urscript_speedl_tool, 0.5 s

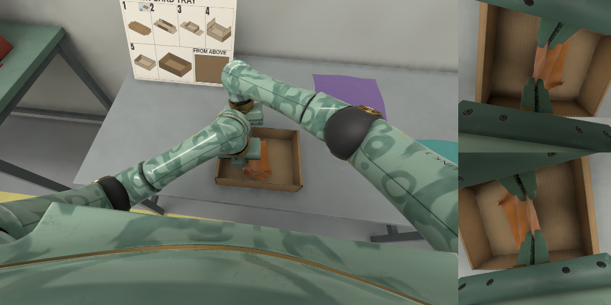R 59 548 327, 18 94 -29, -97 22 9, 3. L 48 546 255, 23 96 15, 97 -21 -11, 3. Base. Head 7 63. Camera 1400, 0 89 45, 100 0 0

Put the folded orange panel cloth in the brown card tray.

speedl(in_tool([-0.011, 0.042, 0.035, 0.04, 0.01, 0.01]), a=5) # right
rq_move(254) # right
speedl(in_tool([-0.007, -0.042, 0.037, -0.04, -0.01, -0.01]), a=5) # left
rq_move(251) # left
set_base([0.000, 0.000, 0.000])
set_head([0.00, 0.00])
